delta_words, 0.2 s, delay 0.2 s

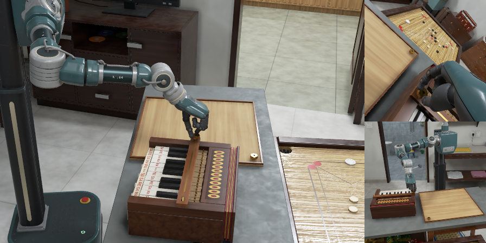R 59 804 1373, 0 100 -1, 100 0 8, 0, tips 4 37 124, 25 55 124, 6 45 70, -10 42 62, -21 41 56. Base. Camera 960, 1 49 87, 100 -2 0

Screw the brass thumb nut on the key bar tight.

R right 1 down 1 away 1 tipaway 0t511508497i496496498m500500499r500500500l499500500 B500500500
